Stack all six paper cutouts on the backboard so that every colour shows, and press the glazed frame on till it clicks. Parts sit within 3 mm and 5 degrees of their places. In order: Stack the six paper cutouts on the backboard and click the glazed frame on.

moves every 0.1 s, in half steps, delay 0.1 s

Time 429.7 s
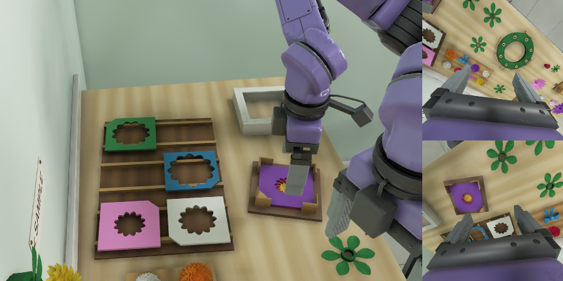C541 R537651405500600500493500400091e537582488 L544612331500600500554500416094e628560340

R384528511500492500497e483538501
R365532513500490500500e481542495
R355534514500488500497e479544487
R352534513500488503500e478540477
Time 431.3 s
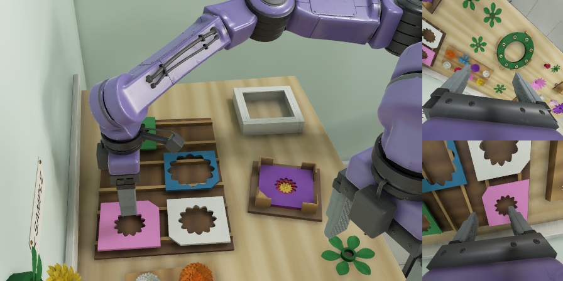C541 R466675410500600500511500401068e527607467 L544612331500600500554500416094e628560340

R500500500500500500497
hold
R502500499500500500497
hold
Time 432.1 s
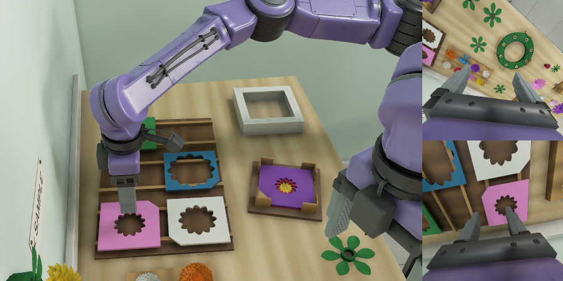C541 R466675410500600500511500401056e527607467 L544612331500600500554500416094e628560340

R501502502500500500497
R500510503
R498520504500502500497
R497532505
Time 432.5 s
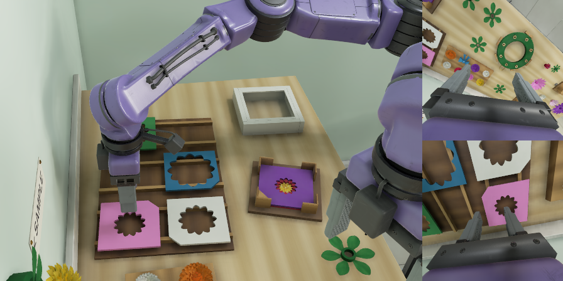C541 R466676410500600500511500401050e527607467 L544612331500600500554500416094e628560340

R498536504500502500497
R498534504
R500530503
R500520500
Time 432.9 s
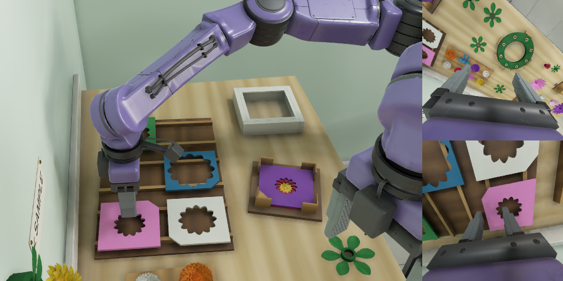C541 R466681411500600500510500401044e527609466 L544612331500600500554500416094e628560340

R500512500
hold
hold
hold
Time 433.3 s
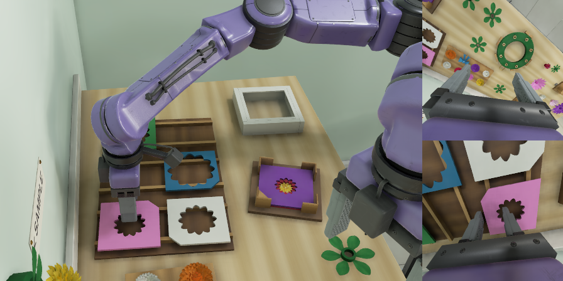C541 R466684411500600500510500401044e527610466 L544612331500600500554500416094e628560340

R500500500500500500497
hold
R500500500500500500497
hold
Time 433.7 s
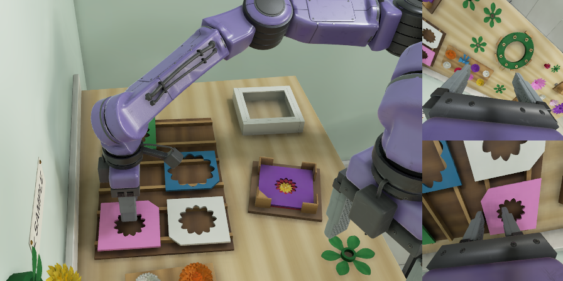C541 R466684411500600500510500401039e527611466 L544612331500600500554500416094e628560340

R500500500500500500497
hold
R500500500500500500497
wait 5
R502486499
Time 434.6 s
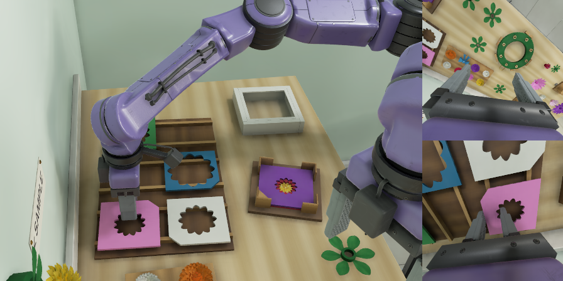C541 R466684411500600500510500401034e527611466 L544612331500600500554500416094e628560340

R503472500500496500500
R517450502500482500500e501480530
R535438505500462500500
R558442507500438500500
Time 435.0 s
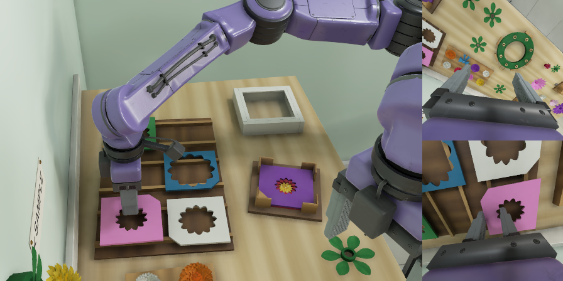C541 R467679411500600500516500401034e527609467 L544612331500600500554500416094e628560340

R572456508500422500500
R582476508500412500500
R586486507500408500500e509496568
R587494508502406499500e510506562
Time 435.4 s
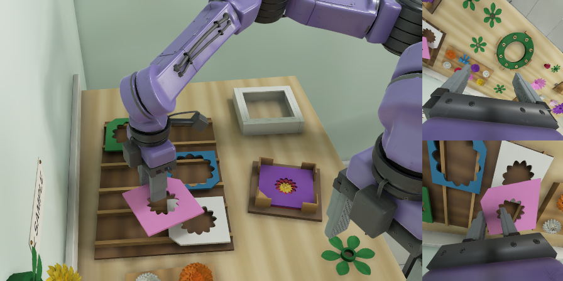C541 R479672413499600500557500418034e528604479 L544612331500600500554500416094e628560340

R587498508502404499500
R587500508502404499500
R587500508502404499500
R587500508502406499500
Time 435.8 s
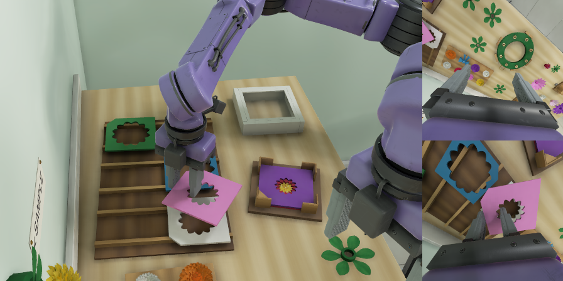C541 R494672414499600500592501461034e529604489 L544612331500600500554500416094e628560340

R587500508500406497500e509514536
R587500508500406497500e511514538
R587502508499406498500e511514535
R587500508500406500500e510514531
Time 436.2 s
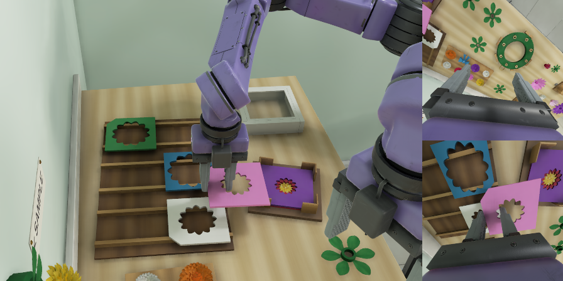C541 R508671416500600500599500516034e531606495 L544612331500600500554500416094e628560340

R587500508502406499500
R587500508502406499500
R586502509502408499500
R586504509500408500500
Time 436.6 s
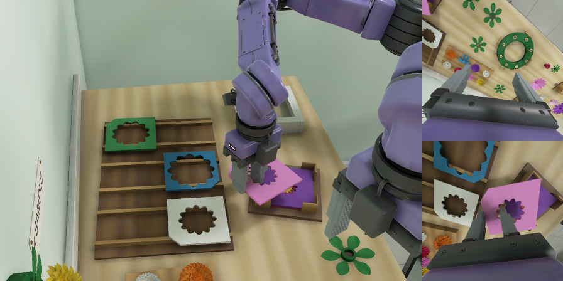C541 R523672418500600500575500566034e533608500 L544612331500600500554500416094e628560340

R584506508500408500500e505514512
R579510507500414497500
R569516505500426497500
R548524504502450499500
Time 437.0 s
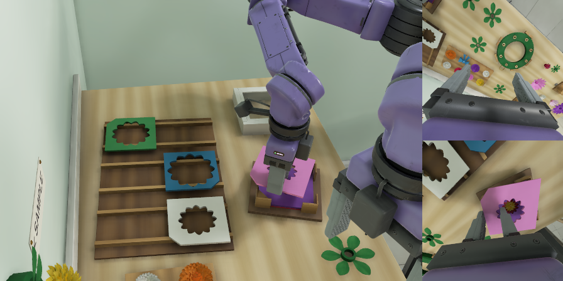C541 R537673419500600500531500595034e533610502 L544612331500600500554500416094e628560340

R527528504500472500500
R511522501500488500500
hold
R500502500
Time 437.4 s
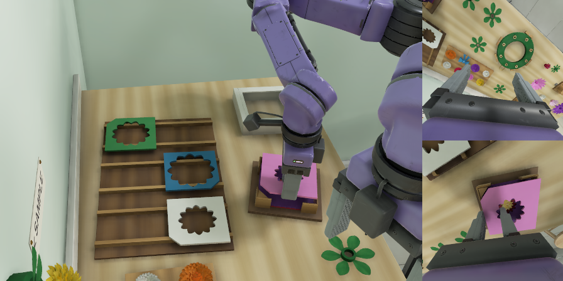C541 R542677420500600500513500599034e533612502 L544612331500600500554500416094e628560340

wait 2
R498500501
R498504501
R498508501
R500510500
R500514500
